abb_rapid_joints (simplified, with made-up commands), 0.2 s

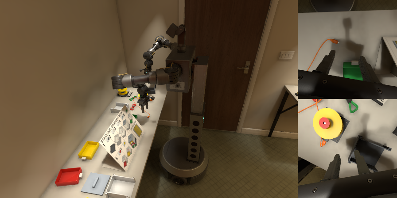R joints 98 43 -117 120 -60 -10 115, 461 -260 186, 11 12 -99, 75 -67 0, 34. L joints 88 22 -119 133 -68 -22 8, 335 178 132, 0 0 -100, 17 99 0, 58. Torso joints 848. Base. Camera -186 1339 1068, 32 -78 -54, -94 -33 -8
T_ROB_R: MoveAbsJ [97.6,42.8,-117.4,119.9,-59.7,-10.0,115.2], v10, fine, tool0;
T_ROB_R: g_MoveTo 34.0;
T_ROB_L: MoveAbsJ [87.7,21.9,-119.5,132.9,-68.1,-21.7,7.6], v10, fine, tool0;
T_ROB_L: g_MoveTo 58.4;
Set_torso [847.7];
Set_base [0.0,0.0,0.0];

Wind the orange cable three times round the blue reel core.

T_ROB_R: MoveAbsJ [97.8,43.7,-117.5,120.3,-60.0,-9.8,114.8], v40, fine, tool0;
T_ROB_L: MoveAbsJ [87.8,22.0,-119.4,132.9,-68.1,-21.7,7.5], v10, fine, tool0;
Set_base [-0.1,0.0,0.0];
